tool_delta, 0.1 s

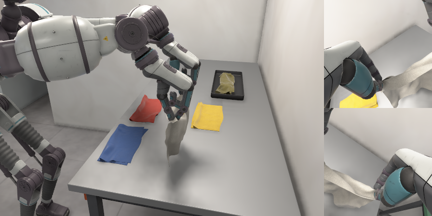R 36 353 674, 0 100 1, 98 0 -20, 0, tips 18 50 151, 25 66 153, 9 56 79. L 77 355 861, 0 100 -1, -97 1 24, 0, tips 22 -51 151, 25 -68 153, 9 -55 79. Base. Camera 1435, 0 44 90, 100 0 0

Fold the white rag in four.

R504493487500500500500t506519493i503483492m500500501 L497508487499500499500t502485494i503517493m500500500
